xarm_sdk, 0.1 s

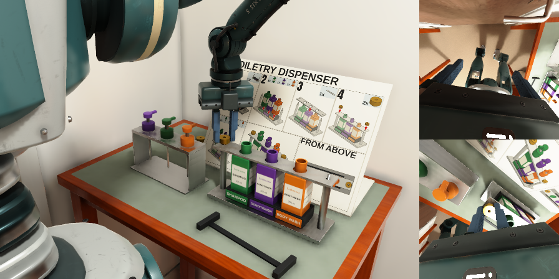R 167 -490 908, 0 0 -100, -44 -90 0, 24. L 279 74 1136, 0 0 -100, 0 -100 0, 110. Base. Camera -427 11 1257, 72 -56 -42, -61 -79 1
right.set_servo_cartesian([166.7, -489.5, 908.0, -180.0, -0.1, -26.3])
right.set_gripper_position(189)
left.set_servo_cartesian([279.3, 73.7, 1136.0, 180.0, 0.0, 0.0])
left.set_gripper_position(850)
base.move(0.0, 0.0, 0.0)

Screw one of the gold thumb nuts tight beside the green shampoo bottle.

right.set_servo_cartesian([165.7, -489.3, 908.0, -180.0, -0.1, -53.3])
right.set_gripper_position(149)
left.set_servo_cartesian([279.0, 73.5, 1136.5, 180.0, 0.0, 0.0])
